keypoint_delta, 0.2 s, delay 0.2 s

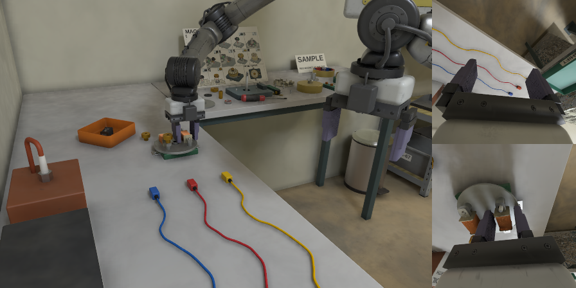R -78 356 855, 0 100 0, 91 0 42, 37. L 230 207 486, 0 100 0, 74 0 -67, 94. Base. Camera 396, 1 41 91, 100 -1 0

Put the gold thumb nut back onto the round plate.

R500486500500499500500499501 L500500500 B500500500
